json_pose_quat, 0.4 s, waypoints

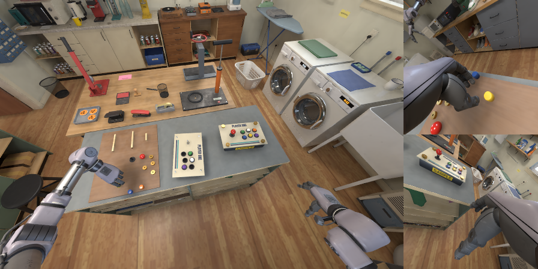R 399 -420 193, 0 0 -100, 100 0 0, 96, tips 15 -12 123, 26 105 124, 5 106 125, -16 106 122, -40 102 103. L 317 514 78, 1 0 -100, 30 95 0, 30, tips 15 -24 124, 22 -69 125, 5 -69 125, -11 -40 66, -27 -37 59. Base. Head 11 57. Camera 228 14 855, 53 11 -84, 20 -98 0
{"right": {"position": [0.399, -0.420, 0.193], "rotation": [0.001, -0.707, -0.707, -0.001], "gripper": 0.096, "thumb": [0.015, -0.012, 0.123], "index": [0.026, 0.105, 0.124], "middle": [0.005, 0.106, 0.125], "ring": [-0.016, 0.106, 0.122], "little": [-0.040, 0.102, 0.103]}, "left": {"position": [0.317, 0.514, 0.078], "rotation": [0.003, 0.152, 0.988, 0.000], "gripper": 0.030, "thumb": [0.015, -0.024, 0.124], "index": [0.022, -0.069, 0.125], "middle": [0.005, -0.069, 0.125], "ring": [-0.011, -0.040, 0.066], "little": [-0.027, -0.037, 0.059]}, "base": [0.000, 0.000, 0.000], "head": [0.200, 0.999]}

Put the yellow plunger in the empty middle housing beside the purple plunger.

{"right": {"position": [0.398, -0.421, 0.193], "rotation": [0.000, -0.707, -0.707, 0.000]}, "left": {"position": [0.303, 0.533, 0.068], "rotation": [0.002, 0.153, 0.988, 0.001], "gripper": 0.031, "thumb": [0.015, -0.025, 0.124], "middle": [0.005, -0.070, 0.125], "ring": [-0.012, -0.040, 0.065], "little": [-0.027, -0.038, 0.059]}, "head": [0.197, 1.000]}
